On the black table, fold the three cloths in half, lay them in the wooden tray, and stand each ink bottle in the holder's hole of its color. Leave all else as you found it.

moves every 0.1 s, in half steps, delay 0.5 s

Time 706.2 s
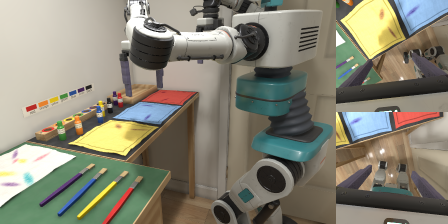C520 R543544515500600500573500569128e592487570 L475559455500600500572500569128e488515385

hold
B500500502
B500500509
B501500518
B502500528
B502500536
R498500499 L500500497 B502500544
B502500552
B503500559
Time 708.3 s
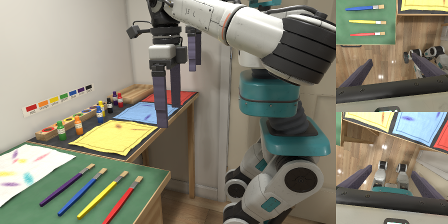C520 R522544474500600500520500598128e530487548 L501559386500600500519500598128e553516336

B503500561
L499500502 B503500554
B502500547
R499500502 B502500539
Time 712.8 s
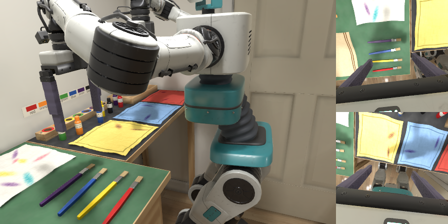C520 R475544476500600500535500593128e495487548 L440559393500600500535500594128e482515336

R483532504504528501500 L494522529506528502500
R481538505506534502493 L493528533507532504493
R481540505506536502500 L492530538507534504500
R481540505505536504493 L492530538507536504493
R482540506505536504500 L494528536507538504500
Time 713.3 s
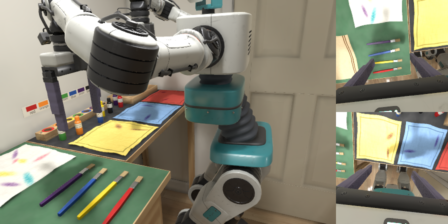C520 R473547477500600502545499589107e494487547 L439561396499600502545499589107e481515336

R482540506506536502493 L494528536507536504493e485500509
R481540505506536502500 L492528538507536504500e482502509
R481540505505536504493 L492530538509536502493
R481540505505536504500 L494528536509536502500
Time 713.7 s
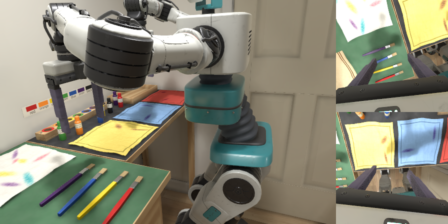C520 R469555478499600506564496577093e493489545 L438567403498600506563496577093e479513337

R481540505506536502493 L495528537507536504493
R481540505506536502500 L494528536507536504500
R482540506506536502493 L494528536507536504493
R483540504505534504500 L495528537507536504500
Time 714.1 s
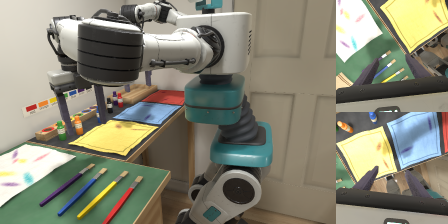C520 R465565479499599511585495553079e490491542 L436574412499599513584494553079e476512340

R482540503505534504493 L495530537507536504494e476490519
R482540506506536502500 L494530536507534504500e475486524
R481540505506536502493e492514478 L494528536507536504493
R482540503505536504500 L494526536507536504500
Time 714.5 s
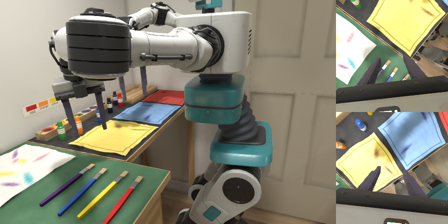C520 R461574480502599515596494527065e488494538 L435580420501598518596494527065e471511343

R482540503505536504500 L494528536507536504500
R483540504506536502500 L495528537507536504500
R483538504506536502500 L496528536509534502500
R486534504505530504500 L497524529506530502500
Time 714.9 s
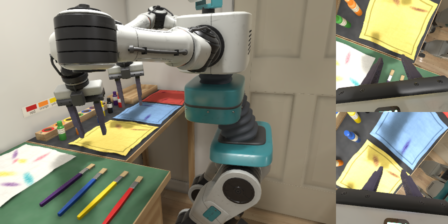C520 R457583481504598519600495500051e486498534 L433587428505597522600495500052e465508348

R487526503503522503500 L497518523506524502497
R492516501502514501500 L497510516504516501497
R496510502502510501500 L498506509502508501497
L500504503502504501497
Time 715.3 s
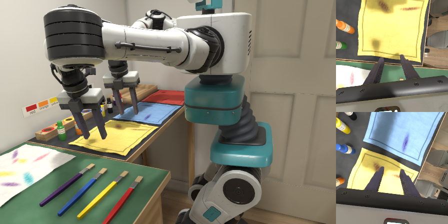C520 R453590482508597521597498476051e484502529 L432592436509596525597497476052e459509354

L500502500500500500497
L500500500
L500500500500500500500
L500498500500500500497
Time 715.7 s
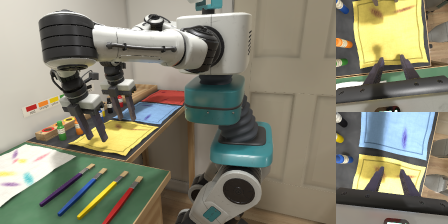C520 R451595482510597522592499461051e483505527 L432596440512596527592499460052e455510358

hold
hold
hold
R502506501 L500506503
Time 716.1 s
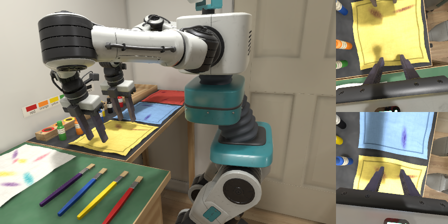C520 R451596483510597522592500460051e483505527 L432596440512596527592499460049e455510358

R502514504 L503514505
R504522508 L504522508
R505524509 L507524511500500503500
R504522508 L506522508
R503516505 L503516505e495500506
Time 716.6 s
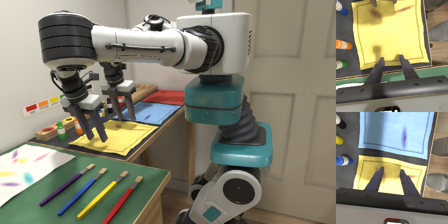C520 R451596483510597522592500460051e483505527 L432596440512596527592500460049e455510358

L502508504e496498505
R500502500 Le499498502
hold
hold
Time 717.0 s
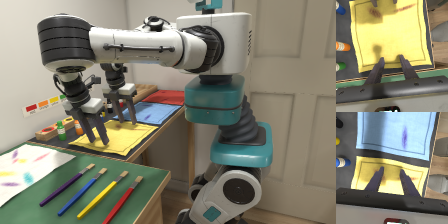C520 R452600484510597522592500460051e482508529 L433601442511596527592501460049e454511360

R500500500
R502502501 L500502500
R502504501 L500506500
L502506501
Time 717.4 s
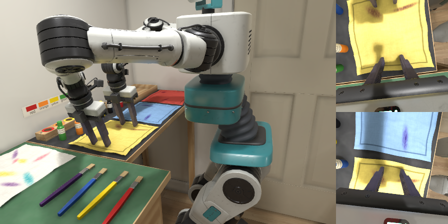C520 R452602485510597522592500460051e482508529 L433602443511596527592501460049e453511360

R500502500 L502506501
R500504500 L502506501
R499506502 L502508501
R499506502 L502506501
R500506503500500500497
hold
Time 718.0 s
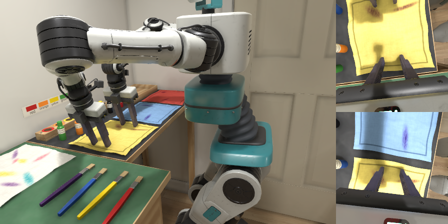C520 R452603485510597522592500460051e482508529 L433603443511596527592501460049e453511361

hold
R500506503500500500509
hold
hold
hold
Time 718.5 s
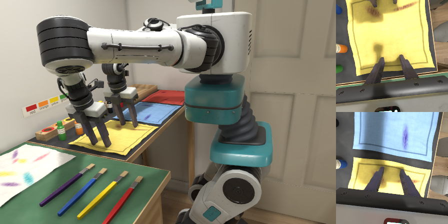C520 R452603485510597522592500460051e482509529 L433603443511596526592501460049e453511361

hold
hold
R500506503501500498494 L502504501501500498495
hold
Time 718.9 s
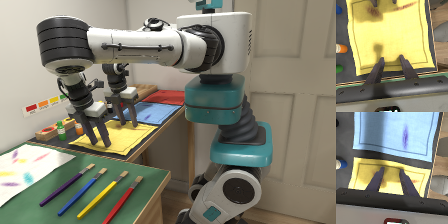C520 R452603485509597522592500460049e482509529 L433603443511596526592501460049e453511361

hold
hold
L500506500
hold
R502508501500500500495 L502506501500500500494
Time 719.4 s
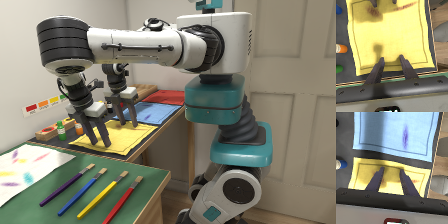C520 R452603485510597522592500460050e482509529 L433603443511596527592500460045e453511361

hold
hold
R500506500
R500506500501500498494 L500504500500500500495
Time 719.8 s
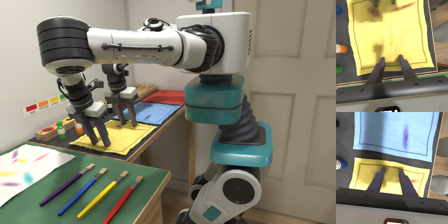C520 R452603485510597522592500460044e482509529 L433603443511596527592500460044e453511361

hold
L499506502
hold
R502506501500500500495 L499506502501500498494
hold
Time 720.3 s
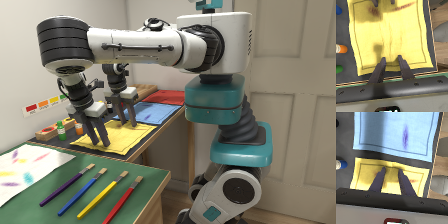C520 R452603485510597522591500460034e482509529 L433603443511596527591500460034e453511361

L500506500500500500500
hold
R499506502500500500494 L500506500500500500495
hold
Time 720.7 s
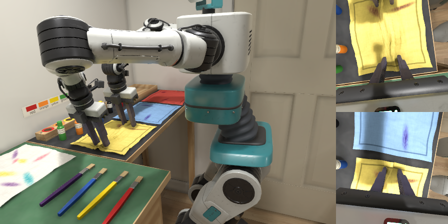C520 R452603485510597522591500460030e482509529 L433603443511596527591500460029e453511361

hold
hold
R499506502500500500495 L500506500500500500495
hold
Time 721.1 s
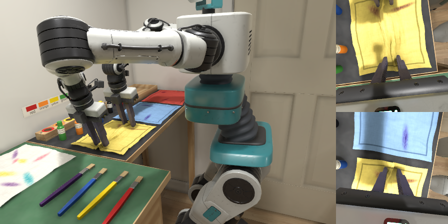C520 R452603485510597522591500460024e482509529 L433603443511596527591501460024e453511361

hold
hold
R500506503501498498494 L498506499500500500494
hold
R502506501500500500500 L498506499
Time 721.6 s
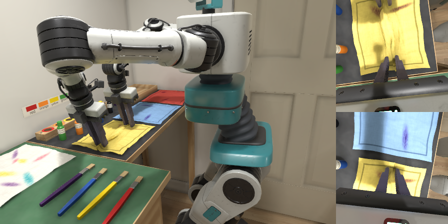C520 R452603485510597522591500460020e482509529 L433603443511596527591501459020e453511361

hold
R500506503500500500496 L498506499500500500495
R499506502501500498500
R499506502
hold
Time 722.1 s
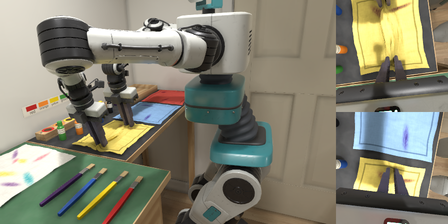C520 R452603485510597522592500460014e482509529 L434603443511596527591501459014e453511361

R499506502500500500496 L498508499500500500497
hold
R500506503500500500503 L497506500
hold
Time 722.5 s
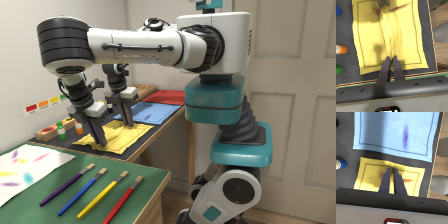C520 R452603485510597522592500460010e482509529 L434603443511596527591501459010e453511361

R500508503500500500495 L498506499500500500495
hold
hold
R500506503
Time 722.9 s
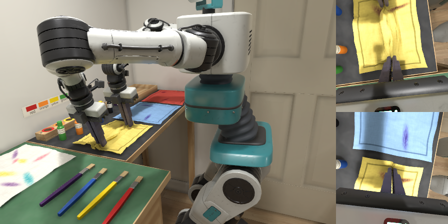C520 R452603485510597522592500460004e482509529 L434603443511596527591501459005e453511361

hold
hold
hold
hold
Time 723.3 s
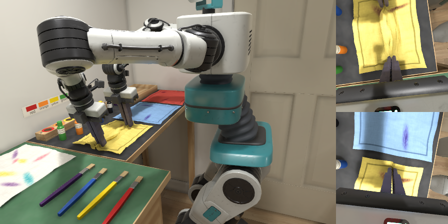C520 R452603485509597521592500460003e482509529 L434603443511596527591501459002e453511361

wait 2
R500504503 L497502500
R500498503 L497498500
R500486503 L497486500
R502474501503500500500 L498474499
R500462500 L500462497
R500456500 L501456498498498499500
R500452500 L500452500
R500452500 L500452500
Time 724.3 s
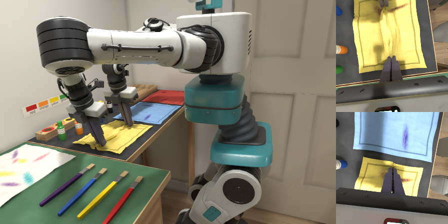C520 R452601485509597522592500460003e482508530 L433601443511596527591501459002e453511360

R500452500 L500452500
R500452500 L500452500e507480498
R500452500 L500452500
R500452500 L499452502
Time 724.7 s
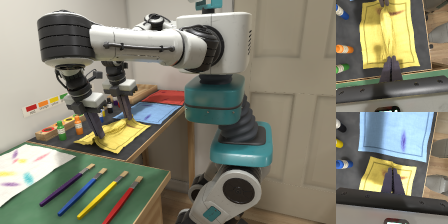C520 R452593485509597523592500460003e484503530 L433593443511596527592500460002e455509359

R500454500501500498500 L498452499
R500454500 L498454499
R500460500 L500462500
R500470500 L499470502
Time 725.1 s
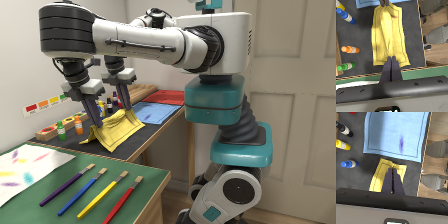C520 R452581485509597522592500460003e485498531 L433580443511596527592500460002e457505358

R500480500 L500480500
R500488500 L500488500
L500494500
hold
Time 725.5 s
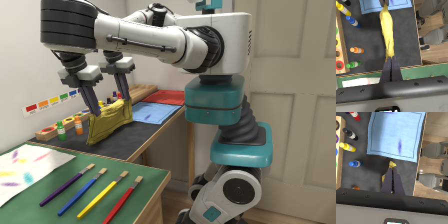C520 R452572485510597523592500460003e487493531 L433572443511596527592500460002e457503357

hold
R500500500
hold
hold
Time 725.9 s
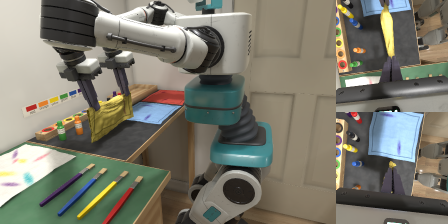C520 R452569485510597523592500460003e487492531 L433569443512596527592500460002e458502358

hold
hold
hold
hold
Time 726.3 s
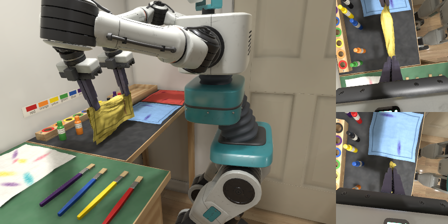C520 R452569485510597523592500460003e487492531 L433569443512596527592500460002e458502358

hold
hold
hold
hold
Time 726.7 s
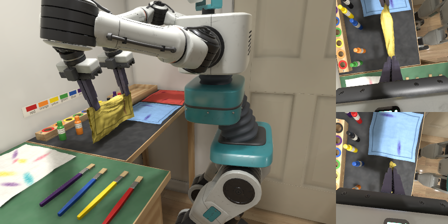C520 R452569485510597523592500460003e487492531 L433569443512596527592500460002e458502358

hold
hold
hold
hold
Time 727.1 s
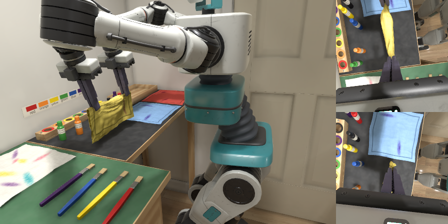C520 R452569485510597523592500460003e487492531 L433569443512596527592500460002e458502358

hold
B500500495
B500500483
B500500469
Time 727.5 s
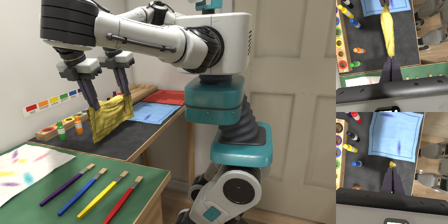C520 R452569485510597523592500460003e487492531 L433569443512596527592500460002e458502358

L500500503 B500500456
R500500503 B500500445
B500500437
L499500502 B500500431
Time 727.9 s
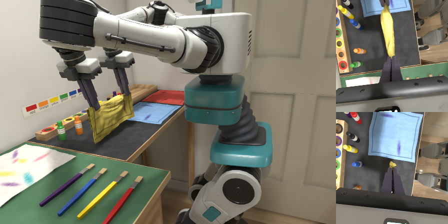C520 R453569487511597523591500458003e489492532 L433569445512596527591500458002e456502359

B500500427
L502500501 B500500426
B500500428
L500500500 B500500433
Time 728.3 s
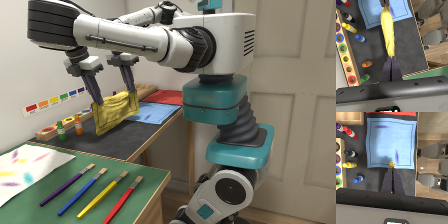C520 R459569502514597521583500444003e501492541 L433569464516596524583500444002e441502376

R500500500 B500500441
B500500451
L500500497 B500500463
B500500476
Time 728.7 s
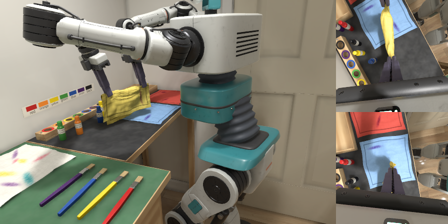C520 R471569521518597517569500427003e521492549 L437569490521596520569500427002e425502402

R498500499 B500500490
L498500499
R498500499
hold
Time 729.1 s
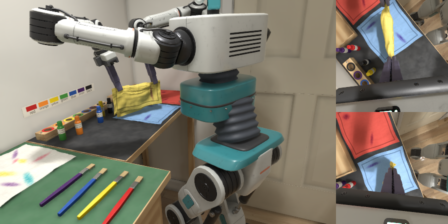C520 R482569533521597514556500417003e536492552 L444569508524596516556500417002e418502421

L500500500
hold
hold
hold
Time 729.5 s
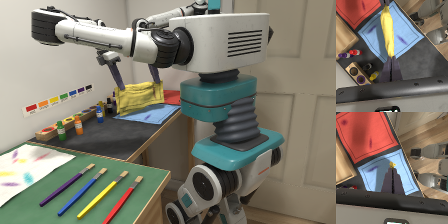C520 R482569533521597514555500417003e537492552 L444569508524596516555500417002e418502423

hold
hold
hold
hold
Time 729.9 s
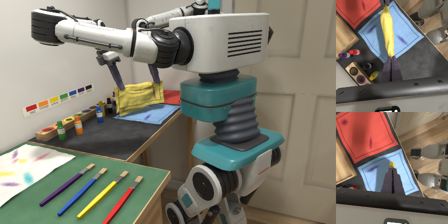C520 R482569533521597514555500417003e537492552 L444569508524596516555500417002e418502423

R501498506 L502498504
R500496513 L502496510
R500492526499498502500 L503494518500498500500
R499488536499494502500 L504492527500494500500
R498484550502492501500 L508486538502492501500
R497482560502490501500 L507482545503490500500
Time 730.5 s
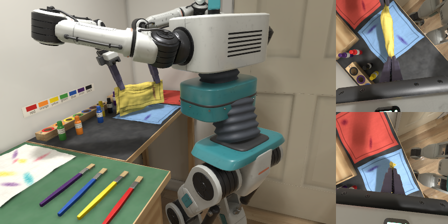C520 R483569534521597514555500417003e537492552 L444568509524596516555500417002e418502424

R495482566502488501500 L507482548503488500500
R494484567504486501500 L508482550502486501500
R492484566504486501500 L506484552503486503500
R492484566503488503500 L505484551503486503500e511478537
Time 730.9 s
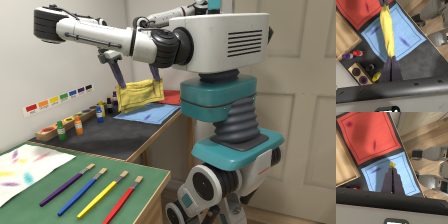C520 R482566541520597514558500419003e540492555 L445567515523596517558500419002e418500429

R491486568503488503500 L505486551505486504500
R488488568505486504500 L504486552505488504500
R486490567505486504500 L502488551505488504500
R486492567505486504500 L501492552505486504500
